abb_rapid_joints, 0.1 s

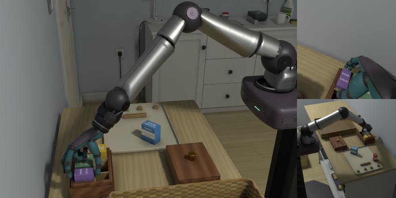R joints 7 67 30 70 -50 10 51, 740 188 78, 1 38 -93, 100 -2 1, 67, tips 15 6 125, 24 88 126, 6 88 125, -10 40 63, -22 40 57. Torso joints 724. Base. Camera 681 1018 725, -15 -88 -45, -99 16 0
MoveAbsJ [7.0,66.7,30.2,69.6,-49.9,10.2,50.8], vmax, fine, tool0;
g_MoveTo 66.7;
Set_thumb [15.0,5.9,124.7];
Set_index [23.8,87.7,125.8];
Set_middle [6.0,87.6,125.5];
Set_ring [-10.1,40.2,63.0];
Set_little [-21.9,40.0,56.8];
Set_torso [723.5];
Set_base [0.0,0.0,0.0];

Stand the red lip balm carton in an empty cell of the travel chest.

MoveAbsJ [8.6,63.7,31.0,71.6,-49.7,11.9,49.8], vmax, fine, tool0;
g_MoveTo 48.4;
Set_thumb [15.0,15.9,124.7];
Set_index [23.8,77.7,125.8];
Set_middle [6.0,77.6,125.5];
Set_ring [-10.2,40.2,64.9];
Set_little [-21.1,39.3,59.1];
